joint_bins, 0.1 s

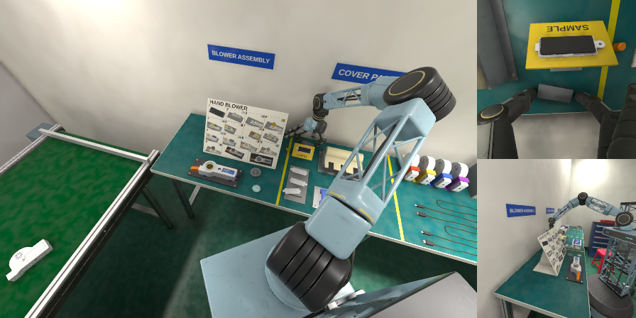R joints 65 64 41 85 131 -49 125, 651 -479 846, 1 1 -100, 68 74 2, 74, tips 0 -50 176, 30 125 157, 0 47 178, -30 121 160. Torso joints 571. Camera 12 178 1716, 59 -21 -78, -33 -94 0

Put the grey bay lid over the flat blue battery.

128 128 128 128 128 128 128 109 128 129 128 128 128 128 128 126 128 128 128 128 128
